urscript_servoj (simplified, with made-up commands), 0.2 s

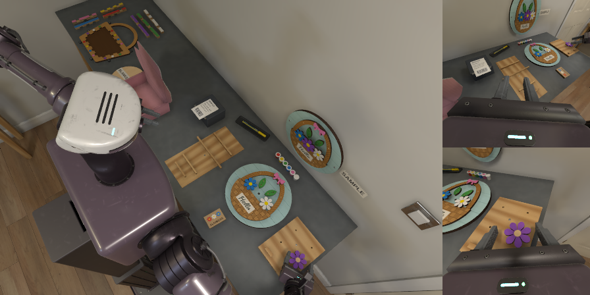R joints 32 76 -100 84 29 13 -107, 432 -409 921, 73 36 -58, 44 -90 0, 82. L joints 48 124 -120 131 19 28 -133, 263 338 1107, 69 -51 -51, -59 -81 0, 30. Torso joints 933. Base. Camera 74 -308 2063, 30 36 -88, 81 -58 4
right: servoj([0.5543, 1.3293, -1.7461, 1.4693, 0.5097, 0.2245, -1.8746])
right: rq_move(66)
left: servoj([0.8416, 2.1604, -2.0982, 2.2863, 0.3269, 0.4818, -2.3146])
left: rq_move(184)
set_torso([0.933])
set_base([0.000, 0.000, 0.0000])

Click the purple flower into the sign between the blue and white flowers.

right: servoj([0.5502, 1.3247, -1.7456, 1.4588, 0.5157, 0.2276, -1.8716])
left: servoj([0.8416, 2.1607, -2.0991, 2.2861, 0.3278, 0.4827, -2.3153])
set_base([0.000, 0.000, -0.0003])
